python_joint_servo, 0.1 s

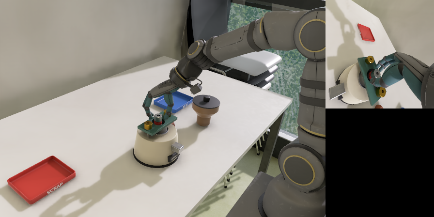R joints 12 4 0 117 42 39 -73, 469 -7 880, -1 0 -100, 85 53 -1, 30, tips 13 18 105, 20 61 105, 6 60 105. Torso joints 422. Base. Camera 27 594 1334, 50 -71 -50, -79 -61 6
arm.servo_j([0.215, 0.076, -0.008, 2.041, 0.730, 0.687, -1.279])
arm.gripper.move(0.030)
arm.move_thumb(0.013, 0.018, 0.105)
arm.move_index(0.020, 0.061, 0.105)
arm.move_middle(0.006, 0.060, 0.105)
torso.move(0.422)
base.move(0.000, 0.000, 0.000)

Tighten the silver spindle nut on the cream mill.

arm.servo_j([0.312, 0.266, 0.035, 1.799, 0.722, 1.083, -1.748])
arm.move_thumb(0.012, 0.018, 0.105)
arm.move_index(0.021, 0.062, 0.105)
